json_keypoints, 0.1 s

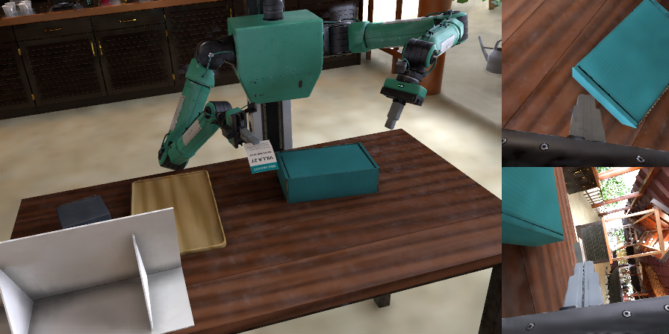R 591 -188 146, 91 38 -15, 17 -1 99, 0. L 668 188 180, 28 -47 -84, -86 -51 0, 0. Base. Camera 1827 -383 749, -87 13 -48, 18 98 -7
{"right": {"points": [481.3, -233.0, 163.8, 589.3, -187.4, 136.1, 592.6, -187.7, 156.0]}, "left": {"points": [635.2, 244.0, 280.8, 659.7, 182.6, 180.1, 676.9, 192.8, 180.0]}, "base": [0.0, 0.0, 0.000]}

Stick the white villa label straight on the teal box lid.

{"right": {"points": [477.2, -175.2, 163.9, 586.7, -133.4, 136.2, 590.0, -133.8, 155.9]}, "left": {"points": [634.0, 198.6, 270.6, 658.6, 137.2, 169.9, 675.8, 147.4, 169.9]}, "base": [0.0, 0.1, 0.000]}
